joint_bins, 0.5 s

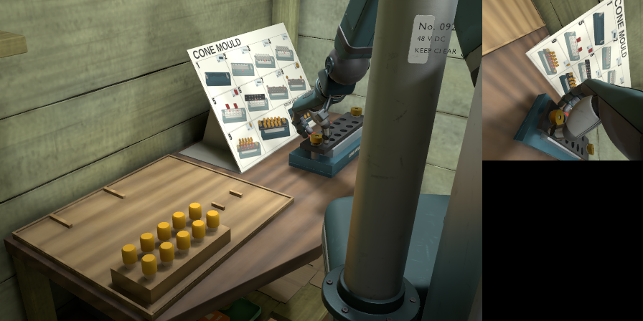R joints -20 33 115 -11 -36, 592 187 89, 28 -27 -92, 67 74 -1, 40, tips 15 19 124, 22 75 125, 4 74 125. Torso joints 624. Base. Camera -421 262 515, 89 8 -44, 10 -100 1

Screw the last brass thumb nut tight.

128 129 130 122 128 80 128 133 128 128 124 128 128 124 128 128 128 128 128
